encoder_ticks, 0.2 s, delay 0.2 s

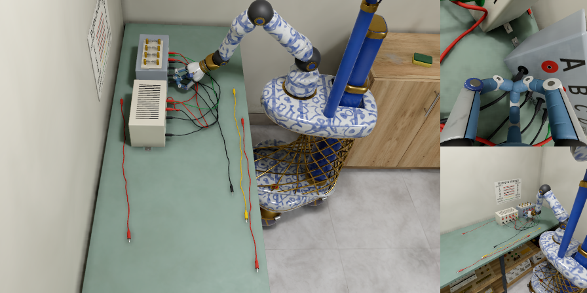R joints -15 41 -22 124 -23 -39 86, 629 -5 41, 79 8 -60, 38 -84 39, 0, tips 0 -8 133, 5 3 130, -7 7 134. Torso joints 488. Base. Camera 437 1528 1397, -2 -65 -76, -100 -6 7
1872,2510,1797,3457,1790,1603,3023,0,0,-8,133,5,3,130,-7,7,134,488,0,0,2048

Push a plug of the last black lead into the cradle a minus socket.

1857,2556,1778,3454,1837,1496,3001,5,0,7,121,-9,-5,117,14,-8,113,488,0,0,2048
